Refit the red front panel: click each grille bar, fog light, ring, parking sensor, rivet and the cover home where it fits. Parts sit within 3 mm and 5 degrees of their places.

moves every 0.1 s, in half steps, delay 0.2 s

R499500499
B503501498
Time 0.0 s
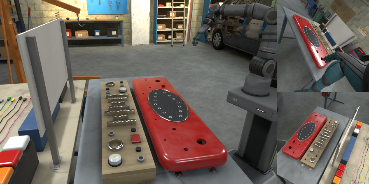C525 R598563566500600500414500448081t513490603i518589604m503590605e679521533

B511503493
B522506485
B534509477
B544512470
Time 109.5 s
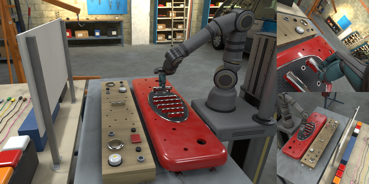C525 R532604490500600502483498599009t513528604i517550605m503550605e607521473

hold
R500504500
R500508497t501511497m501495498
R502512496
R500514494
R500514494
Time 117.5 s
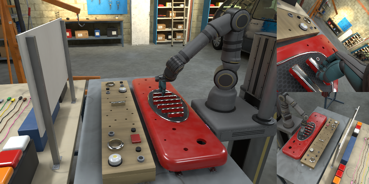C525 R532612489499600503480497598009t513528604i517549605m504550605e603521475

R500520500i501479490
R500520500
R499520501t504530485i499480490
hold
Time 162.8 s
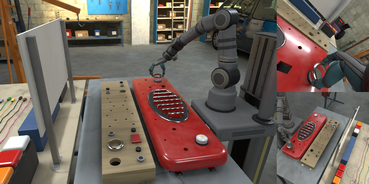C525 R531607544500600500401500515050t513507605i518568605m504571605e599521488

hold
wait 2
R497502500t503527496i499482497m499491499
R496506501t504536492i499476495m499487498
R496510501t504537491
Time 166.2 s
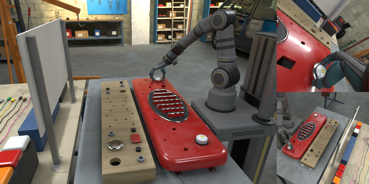C525 R531611544500600500401500515049t513507604i518568605m503570605e597522490

R480470467t501520498
R462482437
R448490408
R438496388500498500500t501519498i500488498m500494499
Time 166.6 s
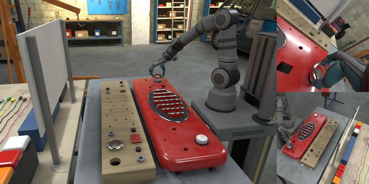C525 R530606542500600500401500515050t513507604i518568605m503570605e599521488

R432498377
R434500372500494500500
R434500370500494500500
R440500367500492500500
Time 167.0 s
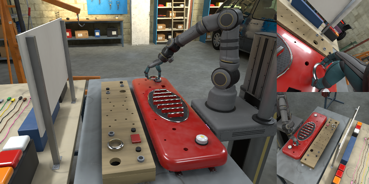C525 R520605524500600500401500514050t513507604i518568605m503570605e601521481

R444500366499490501500
R450500363499488501500
R454500362499488501500
R462500359500488500500
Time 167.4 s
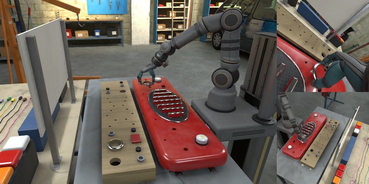C525 R511605505501600501401500511050t513507604i518568605m503570605e601521479

R471500356500488500500
R482500357499486501500
R492500356499486501500
R506500356499486501500
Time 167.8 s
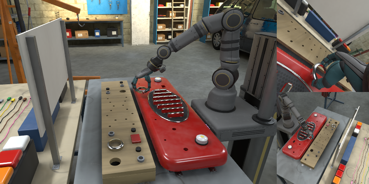C525 R504605480500600501400500503050t513507604i518568605m503570605e599521478

R520500356500486500500
R535500359499488501500
R546500365497488500500
R558500370497488500500
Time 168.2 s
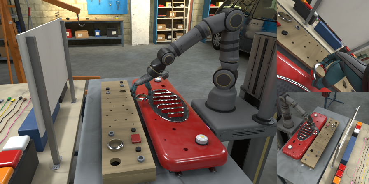C525 R505605457500600501400500495050t513507604i518568605m503570605e599521476

R568500374499488499500
R578500379500490500500e530502477
R585500383500492500500e535502475
R590500389500494500500
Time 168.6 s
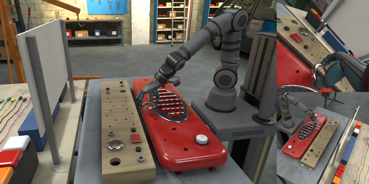C525 R513605439500600500401500489050t513507604i518568605m503570605e601521474

R595502393499494499500
R599500398
R601500401
R604500401e510502485
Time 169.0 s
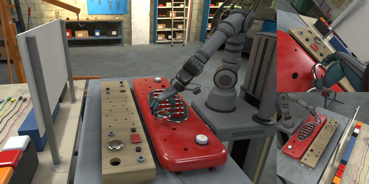C525 R529605418499600500401499485050t513507604i518568605m503570605e608521469

R603500405e513506476
R594502413e526508467
R582504427
R561510448
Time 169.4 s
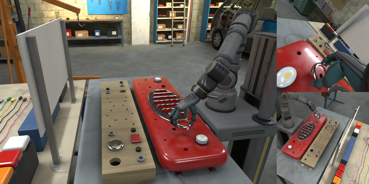C525 R544605404499600500401499484050t513507604i518568605m503570605e610522467

R540516467
hold
hold
R500502500
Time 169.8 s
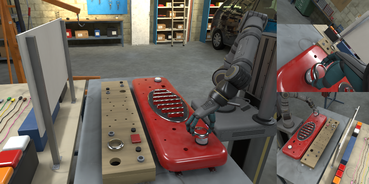C525 R555606394499600500401499484050t513507604i518568605m503570605e615524461

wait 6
R497500503
hold
hold
R497498503
hold
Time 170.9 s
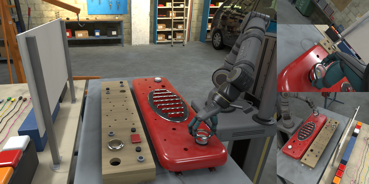C525 R556608393500600500401500484050t513507604i518568605m503570605e616524460

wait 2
R499500501t502528495i499482497m501491498
R497504503t503537491i499477495m501487497
R497508503i499476494
R497510503t504538490
R499512501
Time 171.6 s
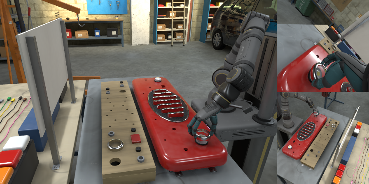C525 R556608393500600500401500484049t513507604i518568605m503570605e616524460

R499514501
R499514501
R499516501
R499514501
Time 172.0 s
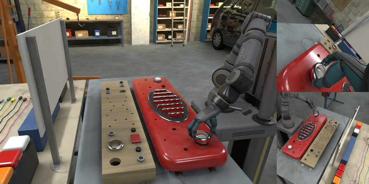C525 R556610393500600500401500484048t513508605i518568605m503570605e617525459

R497518503
R496518501
R497512503
hold
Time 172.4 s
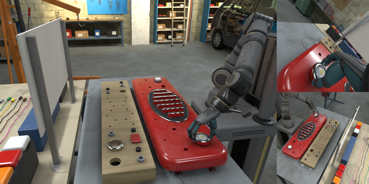C525 R556612393500600500401500484048t513507605i518567605m503570605e618526457

hold
hold
R496504501
R496508501t502538490
R496514501
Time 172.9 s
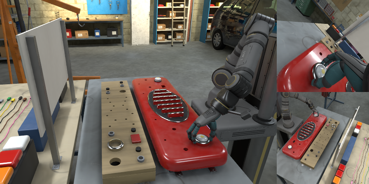C525 R556613393500600500401500484048t514507605i518567605m503569605e619526456

R497520503
R497522503
R497524503
hold
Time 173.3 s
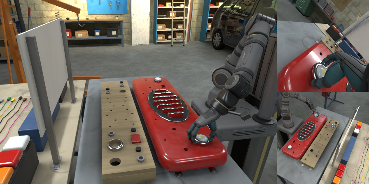C525 R556614393500600499401500484049t513507605i518567605m503569604e619526456

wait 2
R499514501t501530495i499483497m500492499
R497506503t500511500i500494500m500497500
R497502503t500499500i500501500m500501500
R500498503t500499500
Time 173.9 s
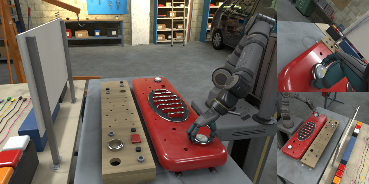C525 R556614393500600499401500484049t513506604i518566605m503568604e619526455

R500498503t500499500i500502500m500502500
R500496503t500499500i500503500m500503500
R499496501t500496499i500506500m500506500
R499492501t500498500i500507501
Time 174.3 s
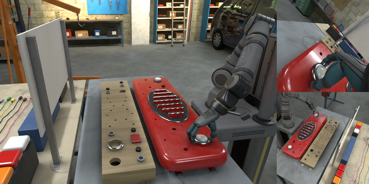C525 R556614393500600500401500484054t513503604i518568605m503570604e619526456

R497476503t499495500i500510501m500510501
R494460506m500507500e478484532
R478454526t500498500m500504500
R458458548500498500500
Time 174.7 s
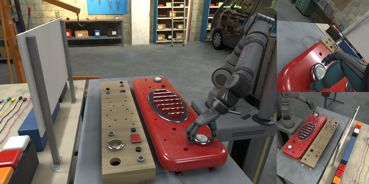C525 R556612393500600500401500484068t513498604i518579606m503579605e618525458

R436472575e462480561
R419484591501494499500e485488551
R407494600501492499500e501496533
R397496601500488500500
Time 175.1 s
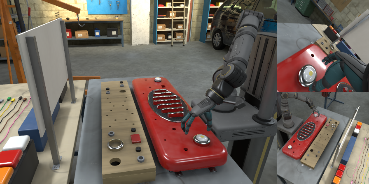C525 R549605401500600500401500483071t513497604i518581606m503581605e611522468

R387498596500488500500
R376498585501486501500
R368498562501484501500
R361498533501482501500
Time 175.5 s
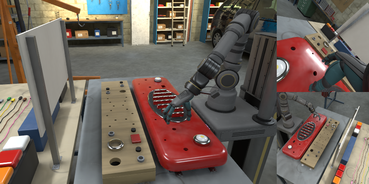C525 R533605416501600500403501477071t513497604i518581606m503581605e608521472

R361498499499482501500
R364500467499482501500
R373500439499484501500
R382500416499486501500
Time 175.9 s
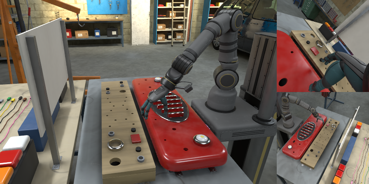C525 R512605421501600500406501467071t513497604i518581606m503581605e587523477

R392502404499490501500
R399506394500492503500
R411514397
R424524406
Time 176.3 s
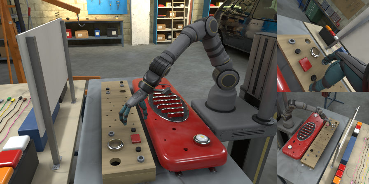C525 R495605410501600500408501461071t513497604i518581606m503581605e570531475

R447532429
R467534454
R485526476
hold
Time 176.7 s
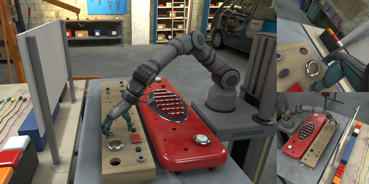C525 R482608395501600501409501458071t513497604i518581606m503581605e557545465

R499506499
R500500500
hold
hold
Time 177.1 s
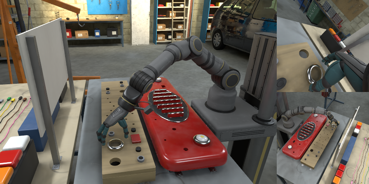C525 R480612392500600501409500459071t513497604i518581606m503581605e555548462

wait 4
R501500501
hold
hold
R501498501
hold
hold
hold
R500512500
R501524501499500499500
R503532500
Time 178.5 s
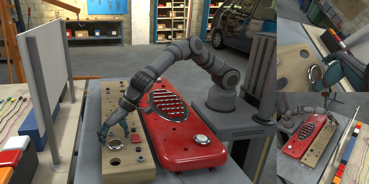C525 R480612392500600500409500459071t513497604i518581606m503581605e555548462

R501530501
R500520503
hold
hold
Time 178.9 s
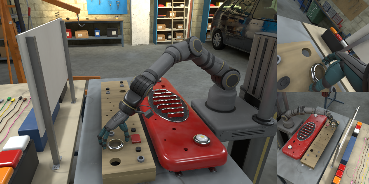C525 R481616392500600500409500459071t513497604i518581606m503581605e554549462

Rt500504501i500498500m500496501
Rt500507501i500496500m500494501
Rt500506500
Ri500496500m500495500
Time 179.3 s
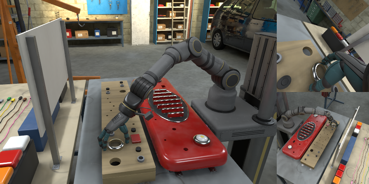C525 R481617392500600500409500459070t513498604i518580606m503581605e554549461

Rt499503500i500496500m500495500
Rt499504500i500496500m500495500
Rt500504500i500496500m500495500
Ri500496500m500495500
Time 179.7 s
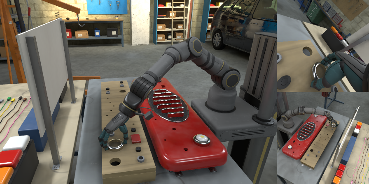C525 R480617392500600500409500459058t513505605i518574606m503576605e554549462

Rt500498500i500501500m500495500
Rt500503500i500499500m500499500
Rt500511500i500495500m501498500
Rt501518498i500490499m501496499
Rm500495499
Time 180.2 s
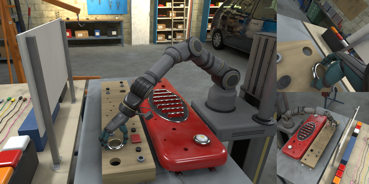C525 R481617392500600500409500459053t513507605i518572606m503573605e554549462

Rt501517498i499489499m500493499
hold
hold
R500488500
R501472504
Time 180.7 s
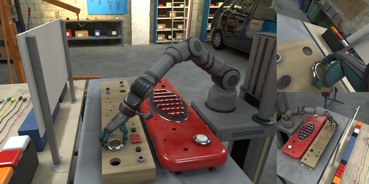C525 R481617392500600500409500459051t513509604i518572605m503572605e554549462

R508446517
R519428537
R538432569
R554450600e562418579
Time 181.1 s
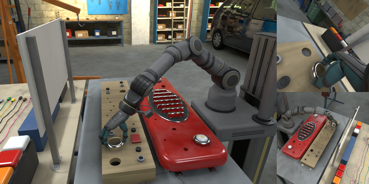C525 R481614392500600500409500459051t513509604i518572605m503572605e555548462

R566474625
R573488635
R573496638501504499500
R572500639501506499500
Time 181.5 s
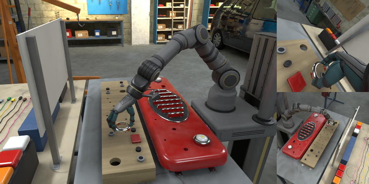C525 R488605405500600499409499459051t513509604i518572605m503572605e564536473

R569500639501508499500
R567502637501510499500
R556502623501510499500
R547506607503510497500
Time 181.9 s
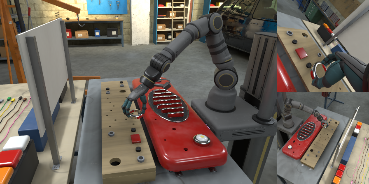C525 R501604430499600499408499461051t513509604i518572605m503572605e586523482

R537506594503508497500e584492428
R537504600501510499500e575498428
R542498614500510500500e571504447
R545494631499512501500
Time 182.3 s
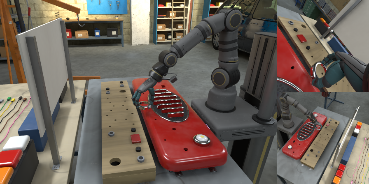C525 R509605447500600501406501466051t513509604i518572605m503572605e601521473

R546494641499514501500
R545498645499514499500
R543498647499514499500
R540500650501514499500
